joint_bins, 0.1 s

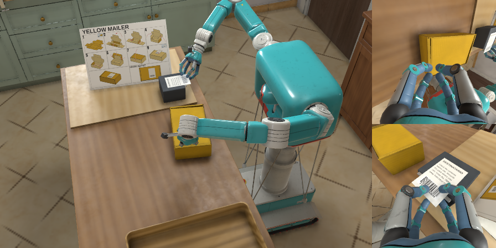R joints 66 103 -63 132 -85 22 -40, 456 -269 92, 59 58 -57, 21 -79 -58, 30, tips 0 -22 123, 22 0 123, 0 22 123, -21 0 123. L joints 118 53 -110 61 -26 81 -31, 563 192 169, -10 -49 -87, 63 -70 33, 13, tips 0 13 123, 13 0 123, 0 -13 123, -14 0 123. Torso joints 324. Base. Camera 792 1161 1329, -15 -66 -73, -97 24 -2

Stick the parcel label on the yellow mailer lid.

128 128 128 128 128 128 128 57 128 130 128 126 128 128 128 127 128 130 128 128 128 128 128 128 128 128 128 28 128 128 128 128 128 128 128 128 128 128 128 128 128 128 128 128
